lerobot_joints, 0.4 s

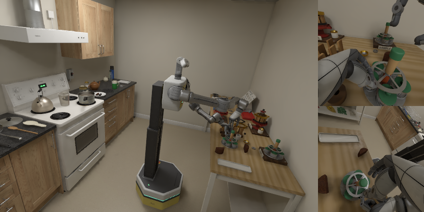R joints 85 11 -75 63 95 -104 -150, 655 52 1048, 20 17 -96, -75 -60 -26, 45, tips 14 20 134, 25 81 136, 7 82 135, -11 43 71. L joints 21 34 -48 101 4 -44 98, 643 106 904, 21 -62 -76, -95 -31 -1, 0, tips 19 -43 119, 21 -55 120, 7 -49 68, -11 -47 60. Torso joints 855. Base. Camera 287 -1555 1772, -22 90 -37, 96 28 9
{"right_j1.pos": 84.6, "right_j2.pos": 10.8, "right_j3.pos": -74.6, "right_j4.pos": 62.5, "right_j5.pos": 95.0, "right_j6.pos": -104.5, "right_j7.pos": -150.4, "right_grip.pos": 44, "right_thumb_x.pos": 13.5, "right_thumb_y.pos": 20.1, "right_thumb_z.pos": 134.2, "right_index_x.pos": 25.2, "right_index_y.pos": 81.2, "right_index_z.pos": 135.8, "right_middle_x.pos": 7.3, "right_middle_y.pos": 81.6, "right_middle_z.pos": 135.0, "right_ring_x.pos": -11.1, "right_ring_y.pos": 43.4, "right_ring_z.pos": 71.0, "left_j1.pos": 20.7, "left_j2.pos": 34.0, "left_j3.pos": -48.3, "left_j4.pos": 101.3, "left_j5.pos": 4.0, "left_j6.pos": -44.3, "left_j7.pos": 98.5, "left_grip.pos": 0, "left_thumb_x.pos": 18.8, "left_thumb_y.pos": -43.4, "left_thumb_z.pos": 118.5, "left_index_x.pos": 20.8, "left_index_y.pos": -54.6, "left_index_z.pos": 119.9, "left_middle_x.pos": 7.3, "left_middle_y.pos": -48.7, "left_middle_z.pos": 67.8, "left_ring_x.pos": -10.9, "left_ring_y.pos": -47.1, "left_ring_z.pos": 60.0, "t1.pos": 855.3, "forward.pos": 0.0, "left.pos": 0.0, "turn_left.pos": 0.0}

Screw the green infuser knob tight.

{"right_j1.pos": 85.0, "right_j2.pos": 10.4, "right_j3.pos": -77.3, "right_j4.pos": 61.4, "right_j5.pos": 96.1, "right_j6.pos": -102.2, "right_j7.pos": -151.2, "right_grip.pos": 38, "right_thumb_x.pos": 13.6, "right_thumb_y.pos": 24.6, "right_thumb_z.pos": 133.7, "right_index_x.pos": 25.2, "right_index_y.pos": 78.2, "right_index_z.pos": 135.3, "right_middle_x.pos": 6.3, "right_middle_y.pos": 79.1, "right_middle_z.pos": 135.0, "right_ring_x.pos": -11.1, "right_ring_y.pos": 43.3, "right_ring_z.pos": 70.4, "left_j1.pos": 20.5, "left_j2.pos": 33.5, "left_j3.pos": -48.5, "left_j4.pos": 100.1, "left_j5.pos": 3.8, "left_j6.pos": -43.7, "left_j7.pos": 98.4, "left_grip.pos": 0, "left_thumb_x.pos": 17.8, "left_thumb_y.pos": -46.2, "left_thumb_z.pos": 119.2, "left_index_x.pos": 20.6, "left_index_y.pos": -51.6, "left_index_z.pos": 119.6, "left_middle_x.pos": 7.3, "left_middle_y.pos": -47.9, "left_middle_z.pos": 68.4, "left_ring_x.pos": -10.9, "left_ring_y.pos": -46.5, "left_ring_z.pos": 60.1, "t1.pos": 855.1, "forward.pos": -0.1, "left.pos": 0.0, "turn_left.pos": 0.0}
